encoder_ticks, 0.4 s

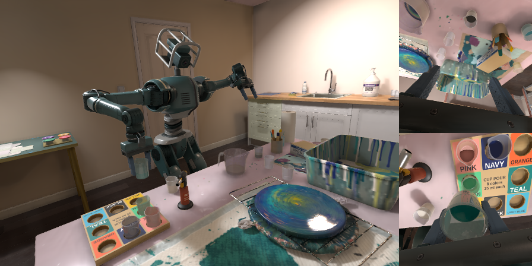R joints 78 105 -88 105 -89 80 11, 285 -553 203, -1 1 -100, -19 -98 -1, 55. L joints 108 73 -82 132 89 -83 46, 408 246 389, 49 -13 -86, 26 97 0, 87. Torso joints 424. Base. Camera 925 -1009 539, -58 77 -26, 81 58 -7
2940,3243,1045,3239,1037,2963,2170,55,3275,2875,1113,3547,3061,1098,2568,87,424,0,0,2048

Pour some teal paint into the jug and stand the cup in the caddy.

2898,3222,964,3009,1092,2849,2140,49,3274,2875,1112,3548,3059,1099,2568,87,425,0,0,2048
